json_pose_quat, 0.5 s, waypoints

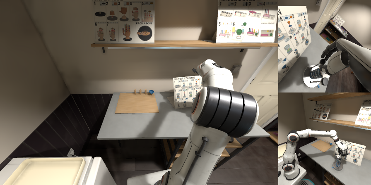R 493 -479 1107, -1 -5 -100, 0 -100 5, 31, tips 21 40 177, 34 92 178, 9 92 178, -14 57 94, -30 56 84. Base. Camera 28 140 1553, 81 -14 -57, -17 -99 0
{"arm": {"position": [0.493, -0.479, 1.107], "rotation": [0.023, 1.000, -0.002, -0.003], "gripper": 0.031, "thumb": [0.021, 0.040, 0.177], "index": [0.034, 0.092, 0.178], "middle": [0.009, 0.092, 0.178], "ring": [-0.014, 0.057, 0.094], "little": [-0.030, 0.056, 0.084]}, "base": [0.000, 0.000, 0.000]}

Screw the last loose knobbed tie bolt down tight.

{"arm": {"gripper": 0.016, "thumb": [0.022, 0.051, 0.177], "index": [0.033, 0.088, 0.178], "middle": [0.009, 0.088, 0.178], "little": [-0.031, 0.056, 0.084]}}
